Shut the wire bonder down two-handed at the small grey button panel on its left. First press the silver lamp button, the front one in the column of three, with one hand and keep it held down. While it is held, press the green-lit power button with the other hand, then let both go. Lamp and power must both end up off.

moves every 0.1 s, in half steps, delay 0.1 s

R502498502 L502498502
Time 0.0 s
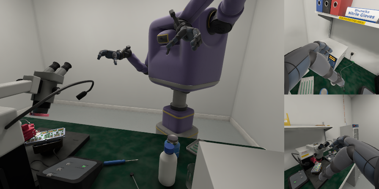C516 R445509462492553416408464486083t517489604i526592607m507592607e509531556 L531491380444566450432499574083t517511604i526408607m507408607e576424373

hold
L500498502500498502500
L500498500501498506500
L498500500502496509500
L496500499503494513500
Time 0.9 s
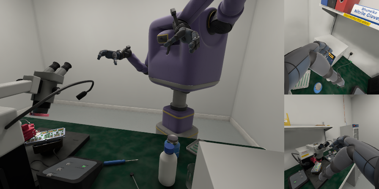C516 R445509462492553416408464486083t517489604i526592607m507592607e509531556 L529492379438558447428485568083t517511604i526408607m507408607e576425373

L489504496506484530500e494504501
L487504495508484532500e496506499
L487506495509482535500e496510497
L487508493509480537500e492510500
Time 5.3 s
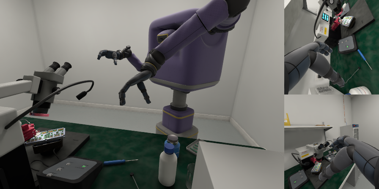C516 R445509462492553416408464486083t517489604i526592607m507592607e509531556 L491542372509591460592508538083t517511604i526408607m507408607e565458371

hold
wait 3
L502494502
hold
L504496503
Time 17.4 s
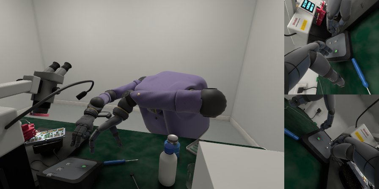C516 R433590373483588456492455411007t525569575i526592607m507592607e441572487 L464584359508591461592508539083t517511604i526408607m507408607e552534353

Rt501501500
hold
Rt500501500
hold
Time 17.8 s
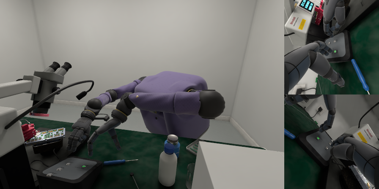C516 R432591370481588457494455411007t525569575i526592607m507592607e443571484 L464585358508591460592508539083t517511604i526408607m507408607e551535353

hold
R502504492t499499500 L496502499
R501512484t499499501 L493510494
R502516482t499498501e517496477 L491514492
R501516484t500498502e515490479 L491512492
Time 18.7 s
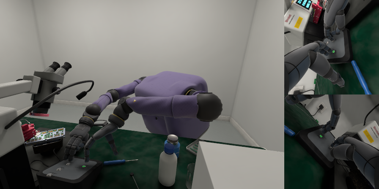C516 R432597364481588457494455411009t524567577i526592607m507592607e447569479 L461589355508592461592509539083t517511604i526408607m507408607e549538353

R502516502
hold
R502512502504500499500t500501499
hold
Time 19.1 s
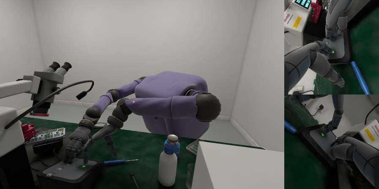C516 R432599364482587455494453412008t525569575i526593606m507593606e447569478 L460590355508591460592509539083t517511604i526408607m507408607e549538353

Rt500500499
hold
Rt500499501
R504510503t499499501 L500502498
L501514494
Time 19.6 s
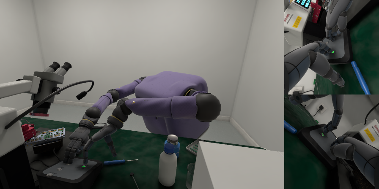C516 R432599364482587454495452412008t525569574i526593606m507593606e447570478 L460590355508591460592509539083t517511604i526408607m507408607e549538353

Rt500500499 L500522490
Rt501501500 L500524490e496508499
Rt500501500 L501518494
Rt500501500 L503518495
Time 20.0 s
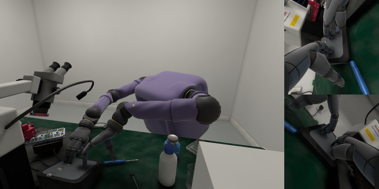C516 R432599364482587454494453412009t525569574i526594606m507593606e447570478 L460593353507591460592510538083t517511604i526408606m507408606e549540353

hold
Rt500500499
L503514495
R505498507t498466529i500492501m500494501 L504502499
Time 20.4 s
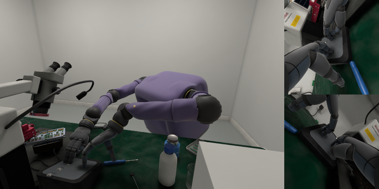C516 R432599364482587454494453412009t525570574i526594606m507594606e447570478 L460594353505591460592512538083t517511604i526408606m507408606e549540352

R506476520t495426532i500495501m500498501e485480515 L509478506
R510454539t494428527e466472536 L518450514
R518442561t492444506i500501500m500502500 L530426521
R522450578t493472496 L541422519
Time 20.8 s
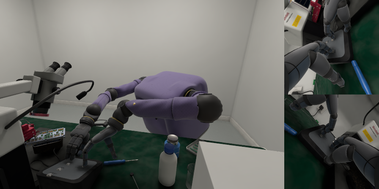C516 R432595368482588456494455411058t523517608i526590607m507590607e443567483 L461589354507592460592509539083t517511604i526408606m507408606e550537353

R526460589t497487497i500501500 L549426512
R527470596t499494498i500501500 L551430509
R529476598 L556430508e545478499
R527480594 L554436505e545478501
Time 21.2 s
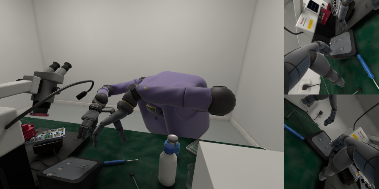C516 R437586386482588456494455411083t517490604i526592607m507592607e432566499 L471574356508591460592509539083t517511604i526408606m507408606e559532352

R525482587 L550442504502500500500e543484501
R521488574 L540454502
R516488559 L532462503
R510492539 L522474503
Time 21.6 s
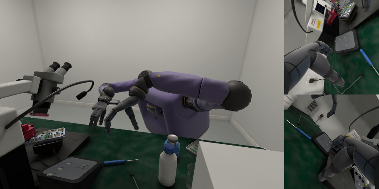C516 R442583404482588456494455411083t517489604i526592607m507592607e428566515 L481561357507592461592509539083t517511604i526408606m507408606e570528352

R505496517 L510488502
hold
R502498500
hold
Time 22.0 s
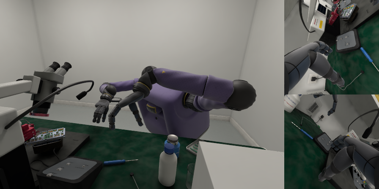C516 R444582409482588457494455411083t517489604i526592607m507592607e427566519 L484558357508592461592509539083t517511604i526408606m507408606e572528352

hold
hold
hold
hold
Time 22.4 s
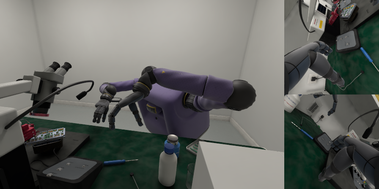C516 R444582409482588457494455411083t517489604i526592607m507592607e427566519 L484558357508592461592509539083t517511604i526408606m507408606e572528352

hold
hold
hold
hold
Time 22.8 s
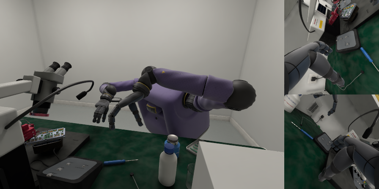C516 R444582409482588457494455411083t517489604i526592607m507592607e427566519 L484559357508592461592509539083t517511604i526408606m507408606e572528352

done
